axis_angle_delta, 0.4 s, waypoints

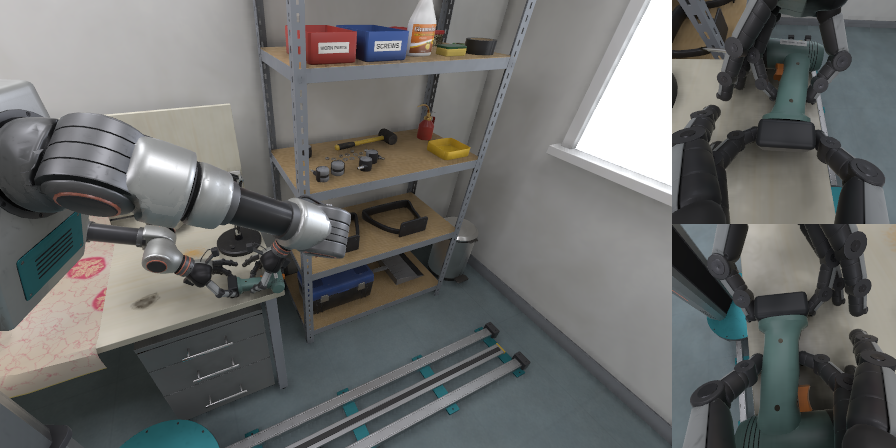R 419 -305 29, -18 60 -78, 96 29 0, 34, tips 0 -30 144, 23 79 145, 0 22 146, -23 79 145. L 402 -239 36, 22 -66 -71, -95 -31 0, 55, tips 0 39 145, 23 -78 145, 0 -33 146, -23 -78 145. Base. Camera -290 -549 798, 80 -2 -60, -1 -100 3

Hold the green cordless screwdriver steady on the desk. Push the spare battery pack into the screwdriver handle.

right position: -0.3 0.7 -0.1; rotation: 0.74 0.29 0.60 0.4; gripper: 2.0; thumb: 0.0 3.0 -1.2; index: 0.0 0.1 0.0; middle: 0.0 -4.5 -2.7; ring: 0.0 0.1 0.0
left position: -0.6 1.4 -0.1; rotation: -0.81 -0.21 0.54 0.5; gripper: 4.0; thumb: 0.0 -3.3 -1.0; index: 0.0 -0.1 0.0; middle: 0.0 4.7 -2.1; ring: 0.0 0.0 0.0
base: 0.0 0.0 0.0
